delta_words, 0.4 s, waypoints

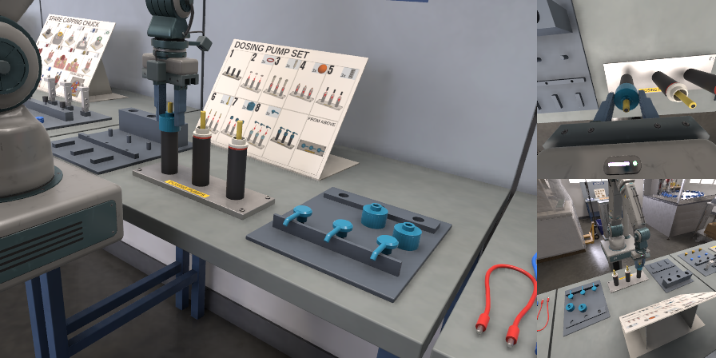R -183 217 874, 0 100 0, 81 0 -58, 42. Base. Camera 339, 3 36 93, 100 -8 0

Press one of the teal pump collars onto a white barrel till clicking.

R up 8 tipaway 0 close 12 B500500500
